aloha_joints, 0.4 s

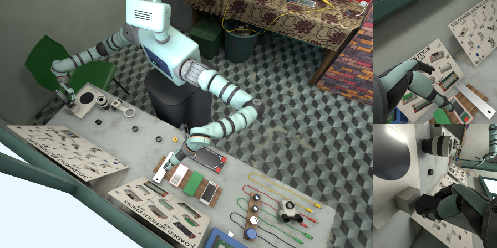R joints 35 50 -3 72 123 -88 -102, 591 -358 109, 71 17 -68, -28 96 -5, 32, tips 16 20 107, 18 65 106, 3 64 107. L joints -27 84 48 116 115 -71 47, 404 435 279, 6 -31 -95, -99 -10 -3, 81, tips 13 10 103, 18 -89 104, 3 -90 105. Torso joints 220. Base. Camera 527 712 1159, -29 -37 -89, -72 69 -5
[-0.476, 1.474, 0.842, 2.031, 2.000, -1.246, 0.826, 1.00, 0.013, 0.010, 0.103, 0.018, -0.089, 0.104, 0.003, -0.090, 0.105, 0.612, 0.867, -0.061, 1.250, 2.141, -1.538, -1.783, 0.40, 0.016, 0.020, 0.107, 0.018, 0.065, 0.106, 0.003, 0.064, 0.107, 0.220, 0.000, 0.000, 0.000]

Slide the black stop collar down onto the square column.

[-0.476, 1.474, 0.842, 2.031, 2.000, -1.246, 0.826, 1.00, 0.013, 0.010, 0.103, 0.018, -0.089, 0.104, 0.003, -0.090, 0.105, 0.602, 0.846, -0.061, 1.231, 2.125, -1.527, -1.814, 0.21, 0.017, 0.049, 0.098, 0.018, 0.052, 0.104, 0.003, 0.050, 0.103, 0.220, 0.000, 0.000, 0.000]
